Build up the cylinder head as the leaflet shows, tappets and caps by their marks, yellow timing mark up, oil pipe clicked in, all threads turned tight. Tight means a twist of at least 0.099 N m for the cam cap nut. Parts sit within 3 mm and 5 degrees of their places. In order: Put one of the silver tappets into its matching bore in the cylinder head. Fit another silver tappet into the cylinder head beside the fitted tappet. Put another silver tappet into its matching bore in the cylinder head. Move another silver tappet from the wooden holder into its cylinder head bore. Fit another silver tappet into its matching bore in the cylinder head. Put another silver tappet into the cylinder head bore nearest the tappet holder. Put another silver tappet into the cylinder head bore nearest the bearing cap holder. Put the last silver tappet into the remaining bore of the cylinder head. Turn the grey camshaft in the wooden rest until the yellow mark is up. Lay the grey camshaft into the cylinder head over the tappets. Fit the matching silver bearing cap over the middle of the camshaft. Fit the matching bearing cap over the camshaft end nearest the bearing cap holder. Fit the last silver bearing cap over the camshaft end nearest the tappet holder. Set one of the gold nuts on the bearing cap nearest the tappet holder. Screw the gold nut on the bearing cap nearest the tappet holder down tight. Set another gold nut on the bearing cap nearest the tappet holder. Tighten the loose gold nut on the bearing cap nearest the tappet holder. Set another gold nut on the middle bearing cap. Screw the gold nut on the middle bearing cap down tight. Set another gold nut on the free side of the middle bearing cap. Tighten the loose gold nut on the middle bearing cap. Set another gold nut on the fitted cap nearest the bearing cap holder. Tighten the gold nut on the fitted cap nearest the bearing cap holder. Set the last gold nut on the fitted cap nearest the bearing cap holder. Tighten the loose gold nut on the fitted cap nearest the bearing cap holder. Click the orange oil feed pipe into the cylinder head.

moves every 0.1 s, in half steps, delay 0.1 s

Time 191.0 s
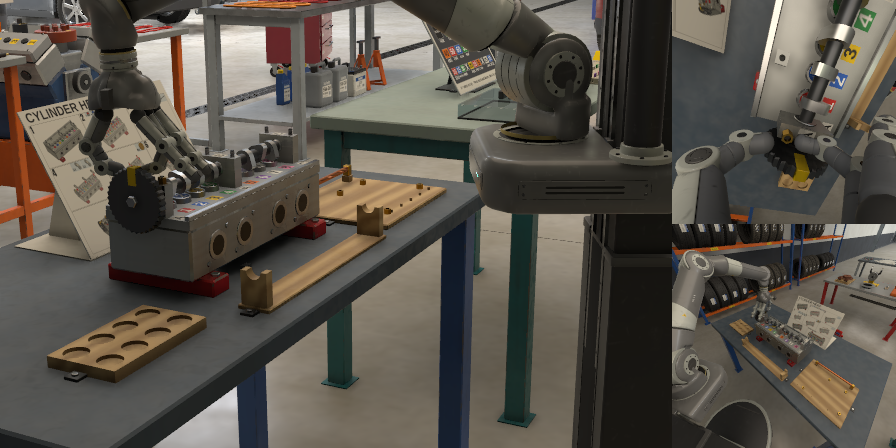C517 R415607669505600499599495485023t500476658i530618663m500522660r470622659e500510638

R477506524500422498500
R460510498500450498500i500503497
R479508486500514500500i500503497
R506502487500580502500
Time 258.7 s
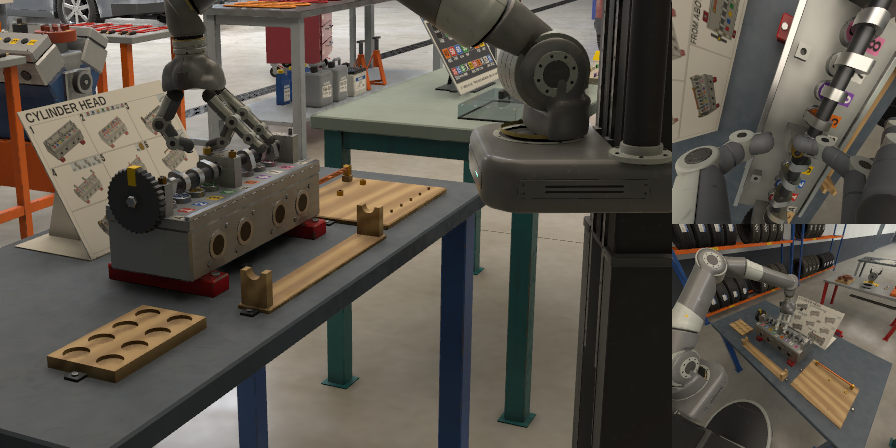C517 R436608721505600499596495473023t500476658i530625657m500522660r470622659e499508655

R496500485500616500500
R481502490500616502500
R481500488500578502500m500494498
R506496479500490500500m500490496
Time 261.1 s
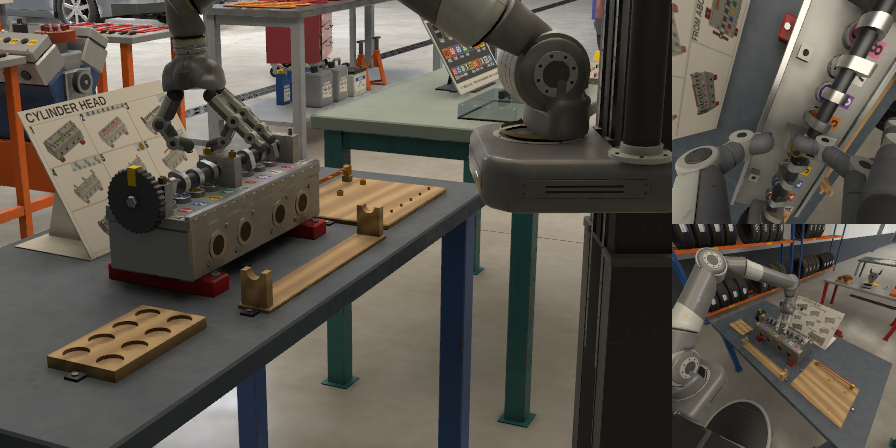C517 R436608721505600498594495466023t500476658i530625657m500522660r470622659e498509654

R498500484500616500500
R485500486500616500500
R478500481500592502500
R485498458498508502500
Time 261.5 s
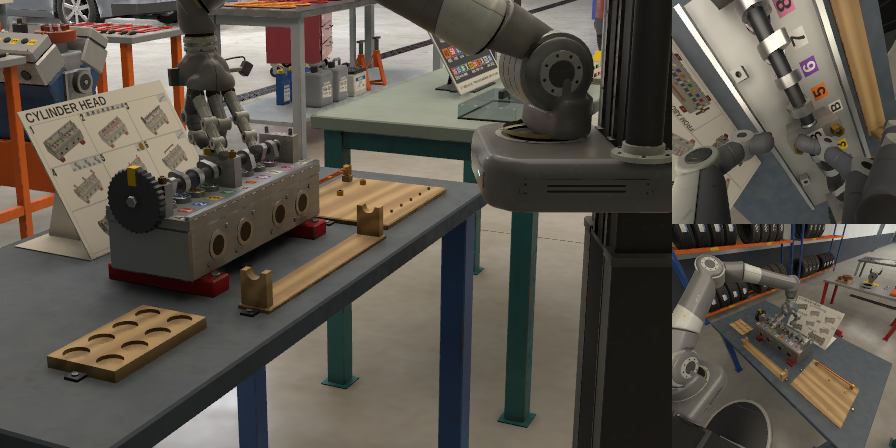C517 R439607723503600496546495411026t500476658i530625657m500526661r470622659e495514650

R493496441498430502500m500495499e530456483
R494496459500404500500e530454503
R508498501502406498500m500499500
R506498517500410500500
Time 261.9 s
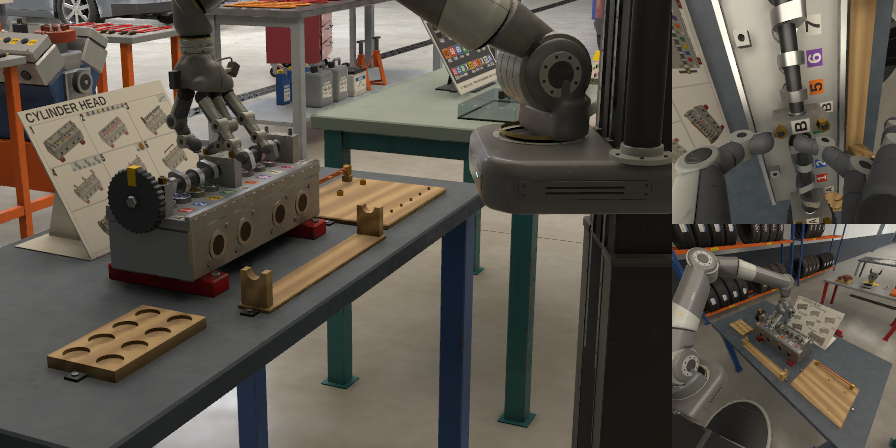C517 R439607714504600497583495444022t500476658i530625657m500521660r470622659e499508647

R503502510500410500500
R502504500500410500500
R502506500500418500500
R500506502500454500500
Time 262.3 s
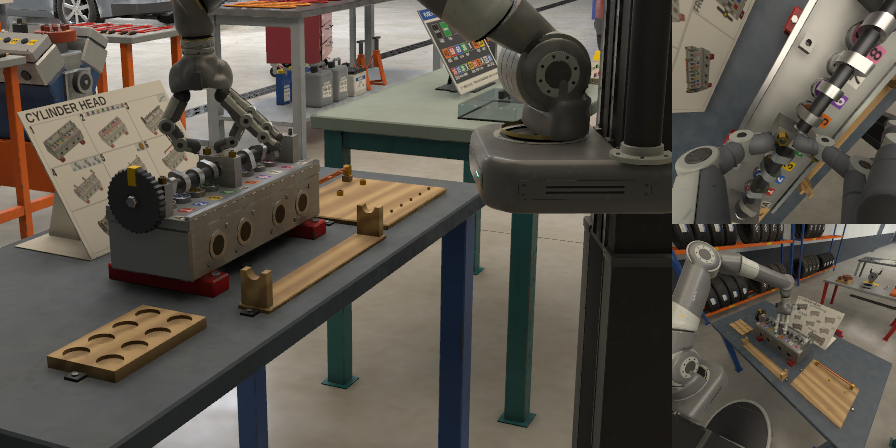C517 R440608717505600501599495510022t500476658i530625657m500521660r470622659e503503653

R498502500500488500500
R500500498
hold
R500500498500500500500
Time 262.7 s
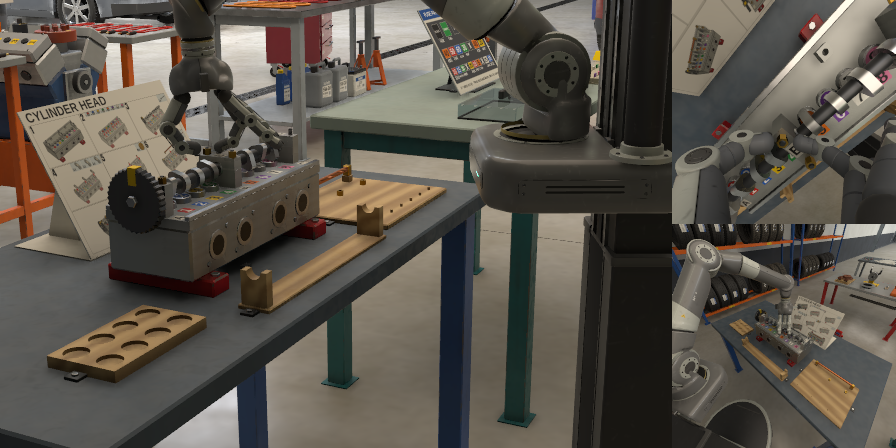C517 R439608717505600501597495523022t500476658i530625657m500521660r470622659e504501655

hold
R500496498500522500500
R500490500500556500500
R505492509500576500500
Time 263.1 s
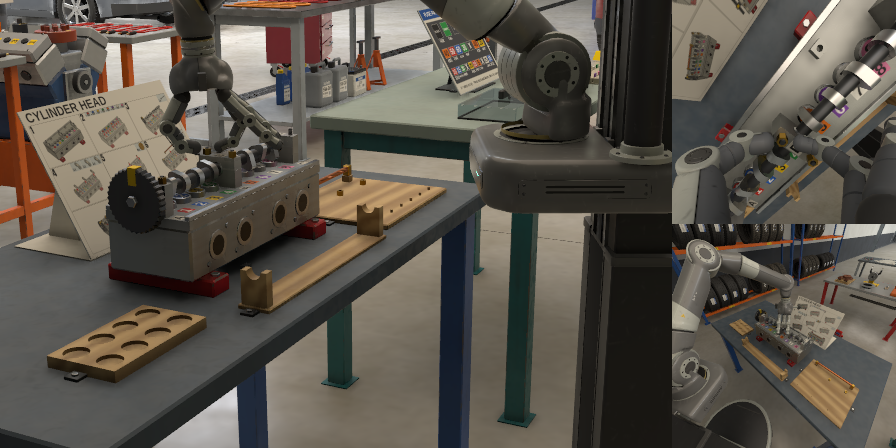C517 R440608717505600501599495510022t500476658i530625657m500521660r470622659e504502654

R515496524500580500500
R497502528500528500500
R460508516500448500500
R461510504500460500500
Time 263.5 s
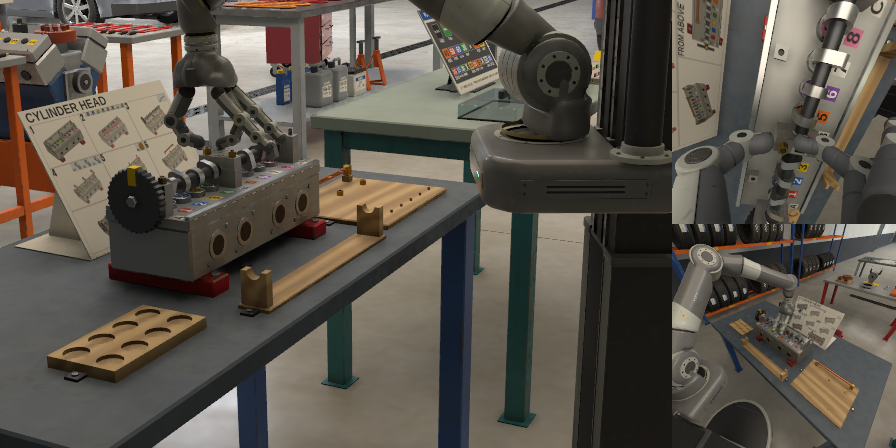C517 R439607721505600499598495479022t500476658i530625657m500521660r470622659e501505653

R493504493500542500500
R511498489500598500500
R506498485500614500500
R489502487500616500500
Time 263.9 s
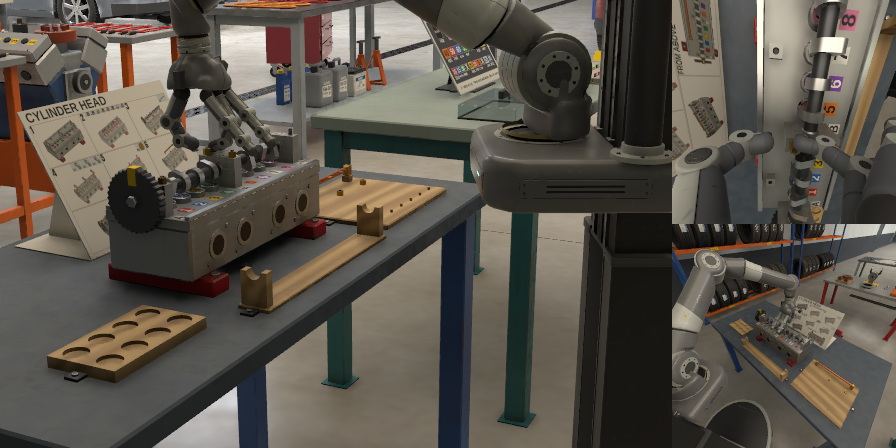C517 R438608721505600497584495446023t500476658i530625657m500522661r470622659e498509654

R477502489500614502500m500499499
R481500474500552502500
R490496447498460502500m500493498
R496496449498410502500m500492497
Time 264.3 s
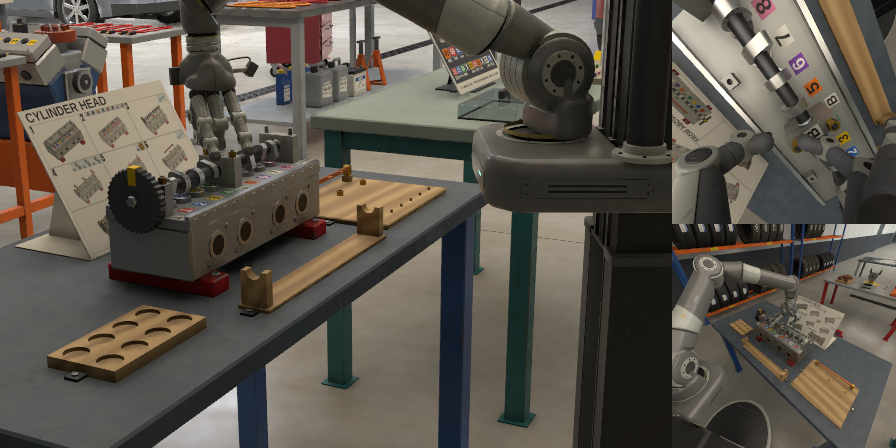C517 R438607719502600495547495412027t500476658i530625657m500526661r470622659e495514648

R513498491502404498500m500496499
R511498513500408500500m500499500
R503500512500410500500m500501501
R502502504500410500500
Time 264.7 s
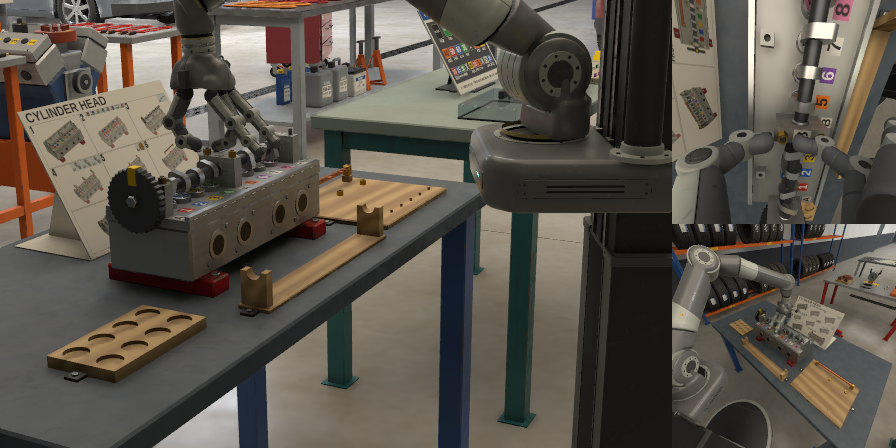C517 R439607717505600499597495475022t500476658i530625657m500521660r470622659e501505651

R502506500500410500500
R500506502500434500500
R500504500500472500500
R498500498500494500500
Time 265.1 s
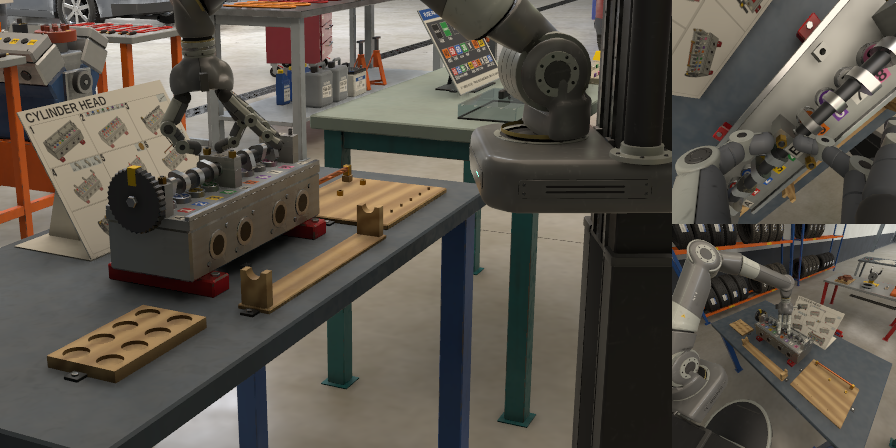C517 R440608717505600501597495523022t500476658i530625657m500521660r470622659e504502655

R500500498
R500500498
hold
hold
hold
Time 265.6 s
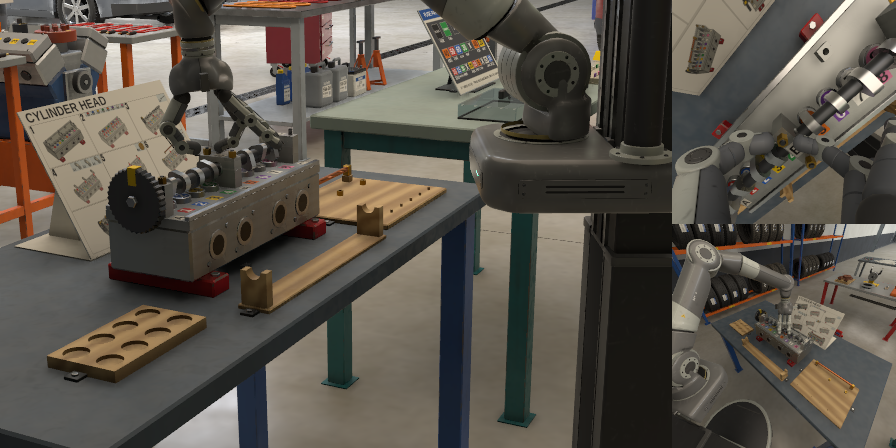C517 R439608717505600501597495523022t500476658i530625657m500521660r470622659e504501655

hold
R500500498t500505500m500495500r500502498
hold
R500500500m500495500
Rt500504500m500495500r500503497
Rt500503500m500495500
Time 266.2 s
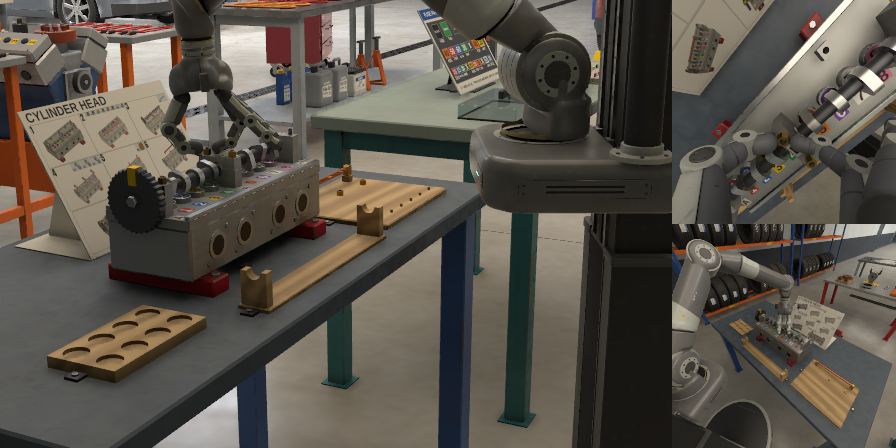C517 R439608716505600501597495523013t500480658i530625657m500517660r470621660e504501654

Rt500498500m500495500
Rt500502498i500498501m500495497r500503497
Rt500507495i500494505m500487491r500499500
Rt500513492i500493506m500480486r500496503
Rt500513493i500492506m500480487r500494505
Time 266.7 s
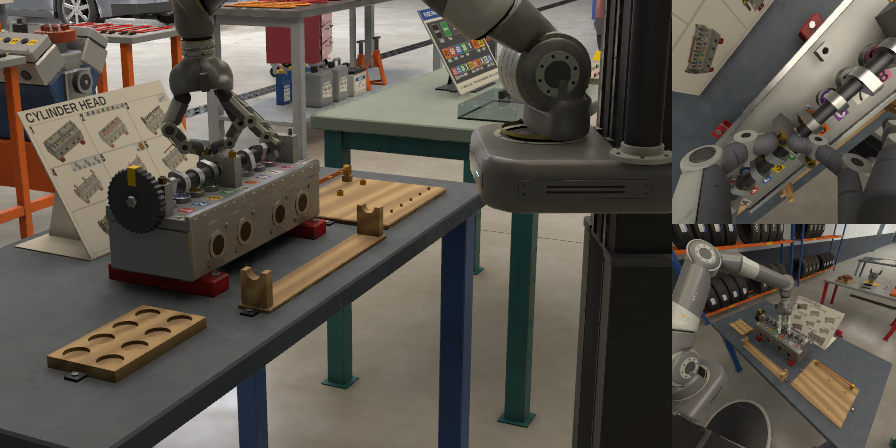C517 R440608717505600501597495523008t500481657i530622659m500513659r470618663e504501654

R500498500500508500500t500513493i500492506m500479487r500495504
R500498498500538500500i500492506m500479488r500496503
R500500498500568500500t500514493i500492505
R500500498500582500500i500492505r500497502
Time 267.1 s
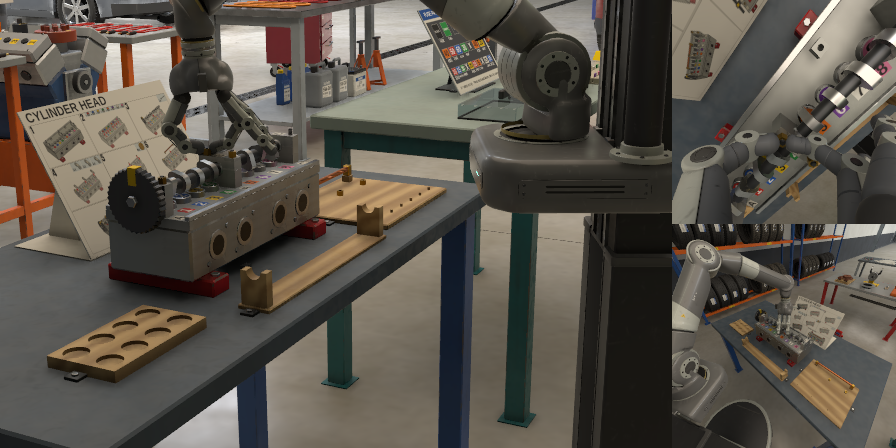C517 R440608717505600500599495510007t500482657i530613666m500512659r470612668e503502653

R500500498500582498500i500492505m500479487
R500500498500580498500i500492505r500498501
R500500498500580500500i500492505
R500500498500582500500i500492504r500498501
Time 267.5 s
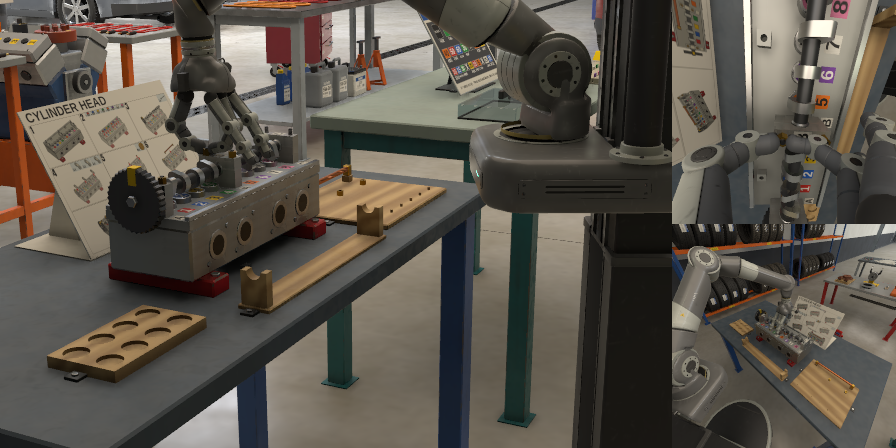C517 R439608716505600497586495450007t500482657i530604672m500512659r470608670e500508649

R500500500500576500500r500496502
R500502500500552500500
R500502500500526500500i500497501r500496502
R500502500500510500500r500495502
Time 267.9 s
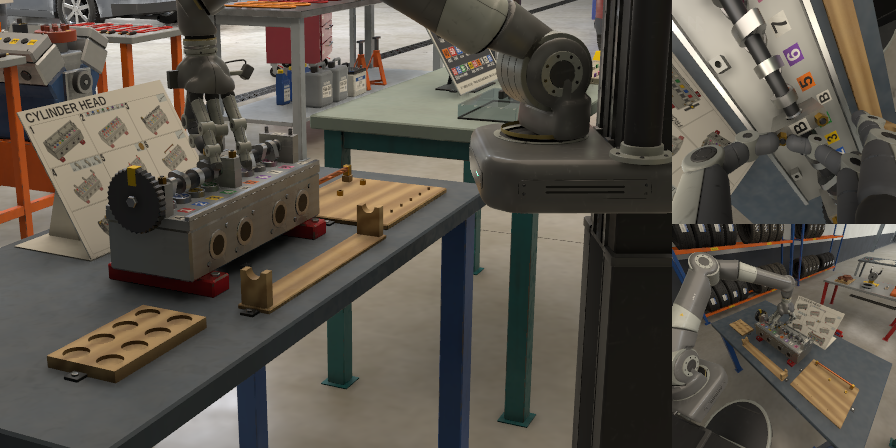C517 R439608716502600495548495413007t500482658i530596676m500513660r470604672e497512645

hold
Rt500514491r500495502
Rr500495502
Rt500510494m500484491r500497501
Rt500503499m500495498r500501500
R500500500t500499500m500501500r500503499
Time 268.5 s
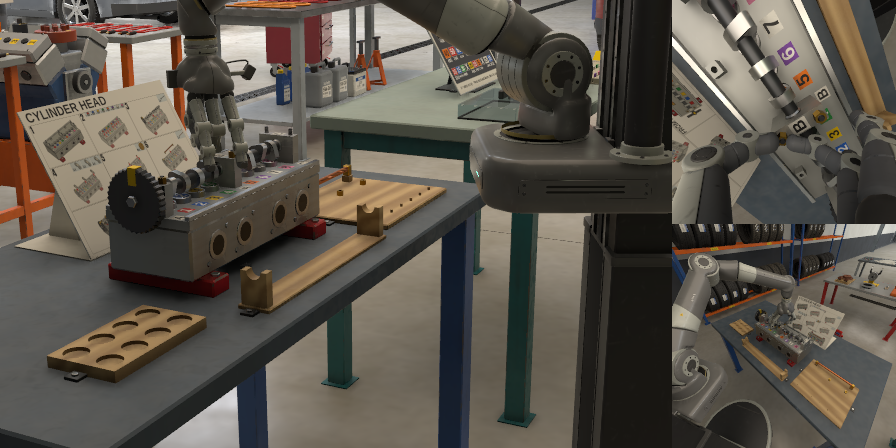C517 R439608716502600495544495410008t500482658i530594676m500513660r470596675e497513644

Rt500497500m500502500
R502494500t500496500m500503500
R504472504500498500500t500495500i500502499m500505500r500502499
R512454517500492500500t500495500i500515492m500507500r500514492
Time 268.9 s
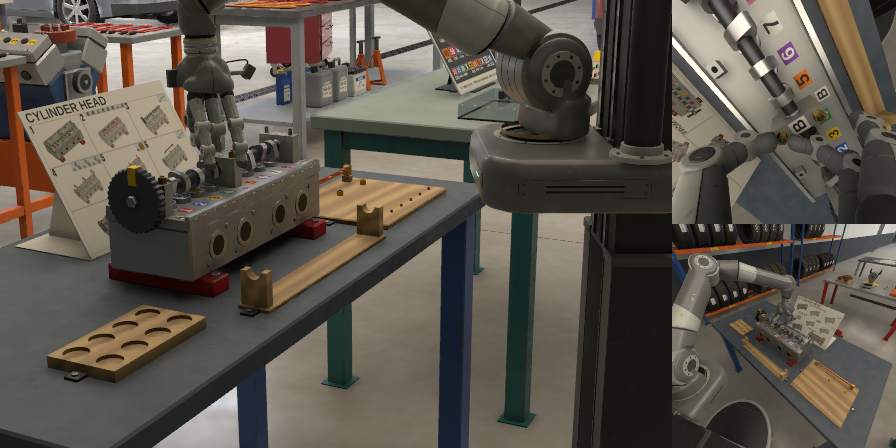C517 R439607716502600495544495410012t500479658i530594676m500515660r470599675e497512644

R534462554500474500500t500497500i500517491r500516490
R557482587500456500500t500499500i500517490r500516489
R567494604500448500500i500515490r500514490
R568498608500446500500i500513490r500511492
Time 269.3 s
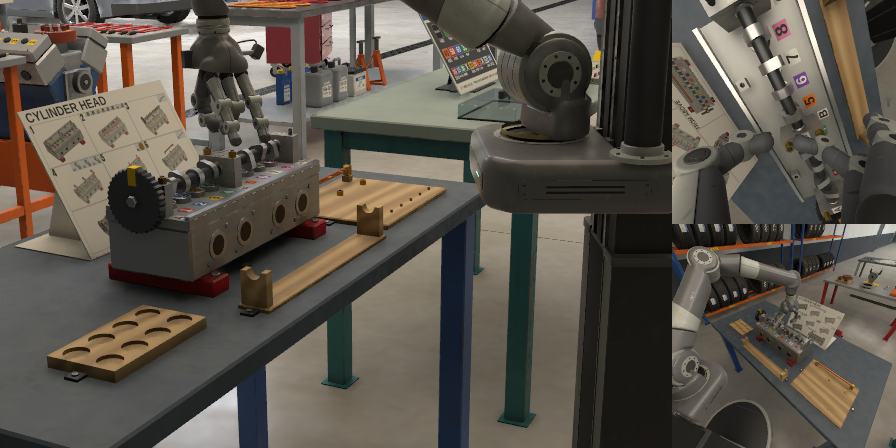C517 R446600727503600496561495421023t500475658i530610668m500521660r470613666e500506652

R569498606500446500500i500510492
R571500606500448500500i500506495
R570502608500448500500r500501499
R569510606502448500500r500502498
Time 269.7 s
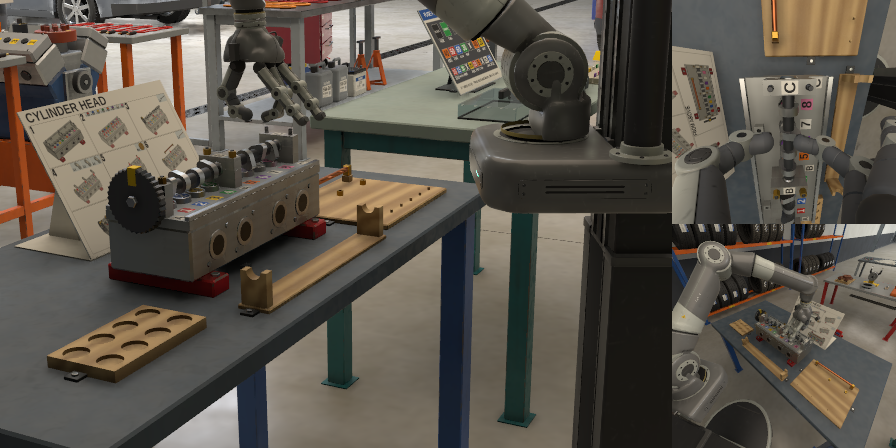C517 R462600751504600497588495452023t500475658i530623658m500522660r470623659e504502670

R565530600502450500500
R562550595502452500500
R560560595502452500500r500503497
R560562593502454500500
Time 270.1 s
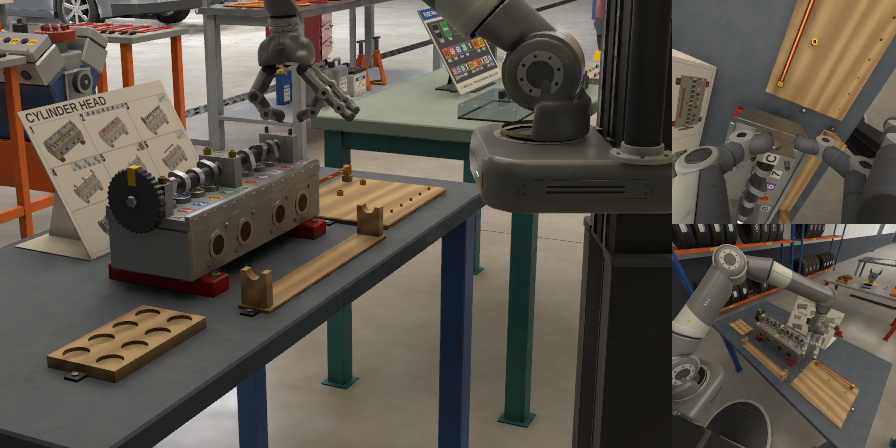C517 R477606774505600499599495490023t500475658i530624657m500522660r470623659e508504688

R562560593502454500500
R562560593502454500500
R562562593500454500500
R560562593502454502500
